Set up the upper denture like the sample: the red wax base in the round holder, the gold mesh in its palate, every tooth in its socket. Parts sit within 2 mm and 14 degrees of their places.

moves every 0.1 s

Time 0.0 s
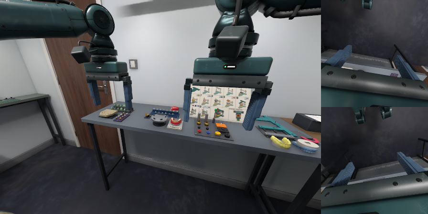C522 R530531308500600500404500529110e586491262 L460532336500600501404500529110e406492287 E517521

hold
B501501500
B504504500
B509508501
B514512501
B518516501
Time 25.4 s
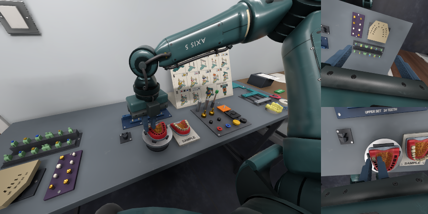C536 R490572321500600500586500551015e561494318 L403528287499600501408500460110e393488214 E477535

R499494501500499500500
R498483503500496500500
R492481511501486500504
R482490525501471500500e485508510
R475502536500459500500e476518518
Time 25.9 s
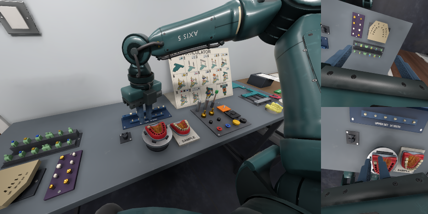C536 R485566328500600500568500573019e559496320 L403528287499600501408500460110e393488214 E477535

R472509540500454500500e473524521
R473513540500453500500e472527520
R472514540500453500500e470527517
R472514539501453501500e470527514
R473514538501455501500e470526511
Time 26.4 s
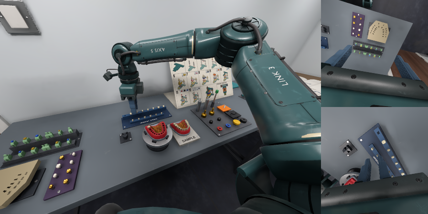C536 R471572349500600500490500600019e544509329 L403527287499600501408500460110e393488214 E477535

R479516531501464501500
R487518519501478500500
R494515508501489500500
R498509503
hold
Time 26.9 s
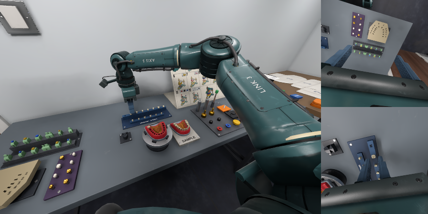C536 R466579356500600500462500593019e536517332 L403527287499600501408500460110e393488214 E477535

hold
hold
R500506499
R500511499500500501489
R500510500
R500503501500501500500
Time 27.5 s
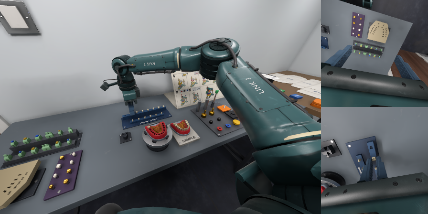C536 R466582356499600500462500593010e536518332 L403527287499600501408500460110e393488214 E477535

hold
R500499500
R500492500500500500497
R502483498500502500500
R509477486500514500500
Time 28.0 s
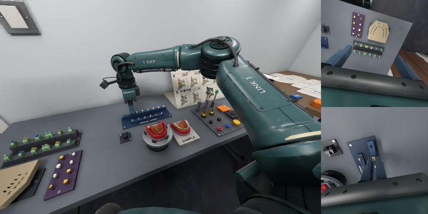C536 R466579355500600500464500593009e537517332 L403527287499600501408500460110e393488214 E477535

R519476473500529500500
R526479463500540500500e532471489
R530482458499545500500e534469485
R531483455499548500500
R532485455499549499500
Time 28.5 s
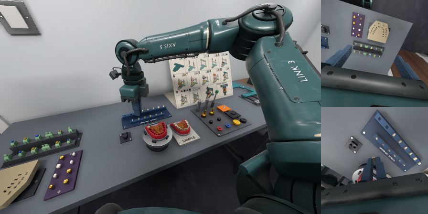C536 R479568337499600500531500595009e552503326 L403527287499600501408500460110e393488214 E477535

R531490456499548499500
R528495460499544500500e525477478
R521502471500532500500
R512507482500519499500
R505508492499509499500
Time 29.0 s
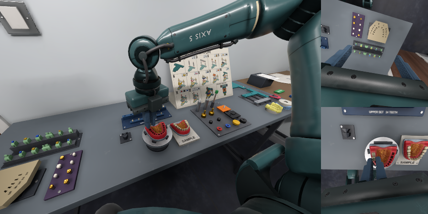C536 R491567320500600501582500557009e563493317 L403528287499600501408500460110e393488214 E477535

R501505498
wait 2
R500500500
hold
R500501500
R500503500500499500500
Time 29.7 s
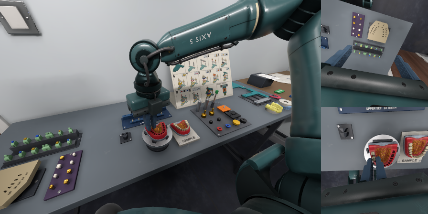C536 R492569319500600500584500555009e563494317 L403528287499600501408500460110e393488214 E477535

R500506500
R500506500500499500500
R500505499
R500504499
R500503499
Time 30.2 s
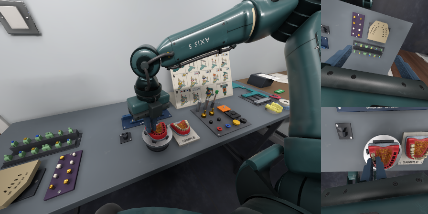C536 R492571319500600500583500556009e563494318 L403528287499600501408500460110e393488214 E477535

R500502500
hold
hold
R500500500
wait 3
R500500500500500500507
hold
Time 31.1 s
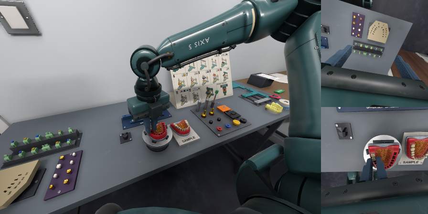C536 R492571319500600500583500556016e563494318 L403528287499600501408500460110e393488214 E477535

hold
hold
R500496501500499500500
R499487502500498500500
R495482509500491500500
R488488524500475500500
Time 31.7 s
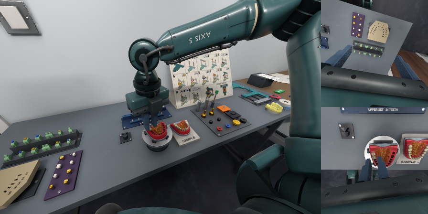C536 R491567320500600500580500560016e563494318 L403528287499600501408500460110e393488214 E477535

R482498538500462500500
R478507546500456500500e480523521
R478512547500454500500e476523519
R478514546501453501500
R478515546501454501500
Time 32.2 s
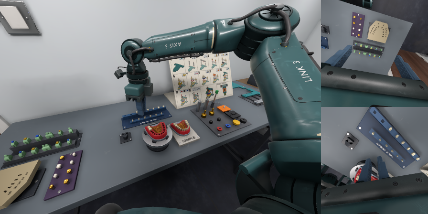C536 R480570342500600500516500599016e553506328 L403528287499600501408500460110e393488214 E477535

R479516544501456500500
R481517537501462500500
R488518524500476501500
R495517511500489501500
R499511504
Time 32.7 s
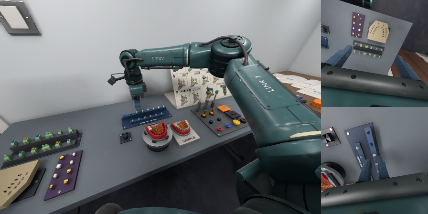C536 R473578358500600499464501593016e543517333 L403528287499600501408500460110e393488214 E477535

R499504500501499500500
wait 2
R500500500
hold
R500502500
R500505500
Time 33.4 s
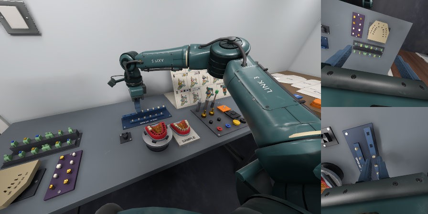C536 R473580358500600500463500593016e542518333 L403528287499600501408500460110e393488214 E477535

R500508500
R500508500
R500506500500500500491
hold
hold
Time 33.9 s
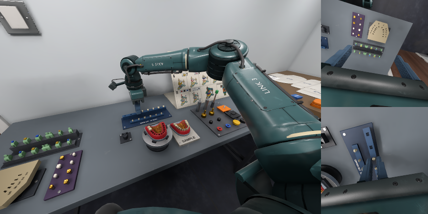C536 R473583358500600500463500593008e542519333 L403528287499600501408500460110e393488214 E477535

hold
R500497500
R500489500
R503481495500505500500e504487495
R509476482500517500500e513479492
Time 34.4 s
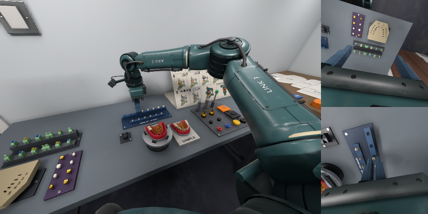C536 R473579357500600500465500594008e543517332 L403528287499600501408500460110e393488214 E477535

R517476467500529500500e523474490
R522478456500539500500e529472487
R525481450500545500500e530471483
R526483448499547499500e529472480
R525486449499546499500e526474479
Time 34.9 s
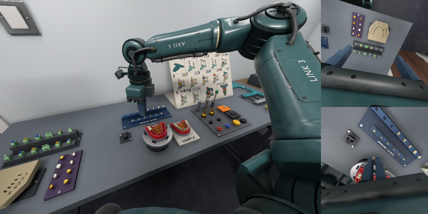C536 R484568335500600501532499595008e557502325 L403528287499600501408500460110e393488214 E477535

R524492451499545500500e523477479
R521499457499539500500e519481481
R515506470499527500500
R508509484499515499500
R503507494
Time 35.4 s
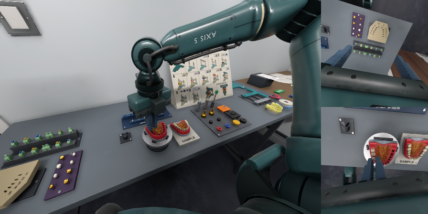C536 R493568317500600500579500562008e565494317 L403528287499600501408500460110e393488214 E477535

hold
R500501500
hold
hold
hold
R499503500
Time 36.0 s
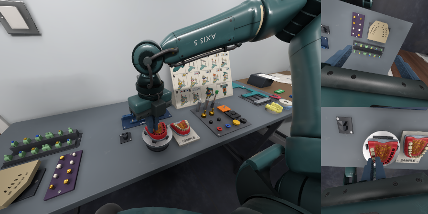C536 R493569317500600500579500561008e565494317 L403528287499600501408500460110e393488214 E477535

R499506500500499500500
R500507500
R500505500
R500504500
R500504500
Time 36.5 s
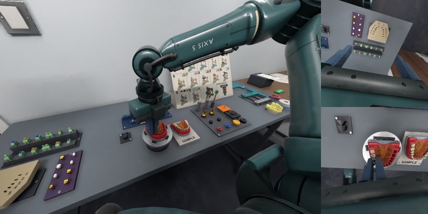C536 R493572317500600500579500562008e564495318 L403528287499600501408500460110e393488214 E477535

hold
hold
R500501500500500500507
hold
hold
hold
